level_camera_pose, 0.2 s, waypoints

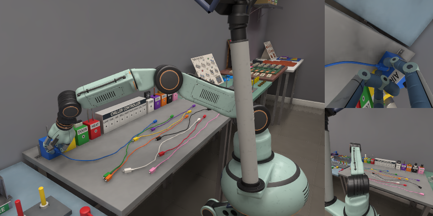R -414 489 837, -39 88 27, -72 -48 50, 28, tips 0 28 102, 17 10 146, -17 9 148. Base. Camera 1354, 0 34 94, 100 -1 0
R397622459461588527428452550028t500500500i500500500m500500500 B500500500

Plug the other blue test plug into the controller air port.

R398618459461588527429452551024m510502498
